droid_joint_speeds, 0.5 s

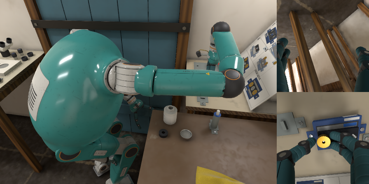R joints 104 72 -52 100 -88 102 -169, 545 -242 806, 1 1 -100, 75 66 1, 26, tips 0 -22 146, 12 21 146, -12 21 147. L joints 22 25 -42 114 17 -47 -139, 310 -29 457, 32 -62 -72, 92 2 40, 126, tips 0 75 145, 12 -74 147, -12 -74 147. Torso joints 275. Base. Camera -152 -727 1353, 39 67 -63, 84 -53 -5

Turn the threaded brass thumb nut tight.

[-0.01, 0.01, 0.00, 0.00, 0.00, -0.01, 0.07, 0.86, 0.000, 0.010, -0.001, 0.000, -0.006, 0.000, 0.000, -0.009, 0.000, 0.00, 0.00, 0.00, 0.00, 0.00, 0.00, 0.00, 0.00, 0.000, 0.000, 0.000, 0.000, 0.000, 0.000, 0.000, 0.000, 0.000, 0.000, 0.000, 0.000, 0.000]
